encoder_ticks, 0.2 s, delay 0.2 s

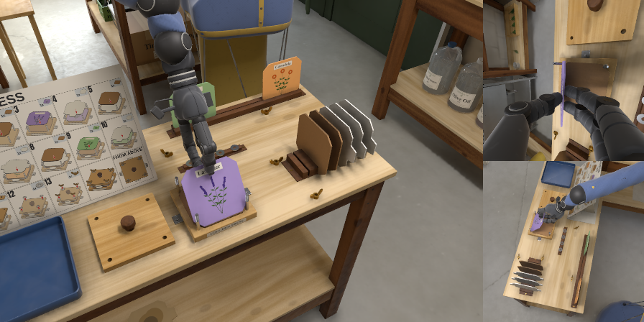R joints 119 44 -122 101 -50 -4 -48, 936 -254 993, 51 14 -85, -81 -22 -53, 0, tips 0 -13 176, 15 10 178, -15 10 178. Torso joints 603. Base. Camera 1572 -300 1626, -70 14 -70, 20 98 0
3398,2543,662,3202,1475,2004,1503,0,0,-13,176,15,10,178,-15,10,178,603,0,0,2048

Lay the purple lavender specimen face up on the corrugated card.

3397,2544,662,3202,1476,2003,1503,22,0,-24,176,15,23,177,-15,23,178,603,0,0,2048
